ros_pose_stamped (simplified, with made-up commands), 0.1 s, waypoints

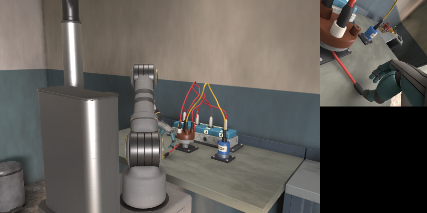R 423 205 59, -3 0 -100, 15 -99 0, 27, tips 12 20 104, 18 60 105, 4 59 105. Base. Camera -478 -504 463, 75 63 -19, 64 -77 1
pose: {position: {x: 0.4230, y: 0.2052, z: 0.0589}, orientation: {x: 0.997, y: 0.073, z: -0.015, w: 0.001}}
gripper: {position: 0.0273}
thumb: {thumb_x: 0.0124, thumb_y: 0.0196, thumb_z: 0.1041}
index: {index_x: 0.0177, index_y: 0.0597, index_z: 0.1054}
middle: {middle_x: 0.0037, middle_y: 0.0593, middle_z: 0.1049}
base: {forward: 0.0000, left: 0.0000, turn_left: 0.000}

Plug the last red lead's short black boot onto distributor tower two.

pose: {position: {x: 0.4236, y: 0.2057, z: 0.0555}, orientation: {x: 0.997, y: 0.076, z: -0.017, w: 0.004}}
gripper: {position: 0.0268}
thumb: {thumb_x: 0.0126, thumb_y: 0.0195, thumb_z: 0.1041}
index: {index_x: 0.0176, index_y: 0.0598, index_z: 0.1054}
middle: {middle_x: 0.0038, middle_y: 0.0590, middle_z: 0.1049}
base: {forward: -0.0002, left: -0.0005, turn_left: 0.000}
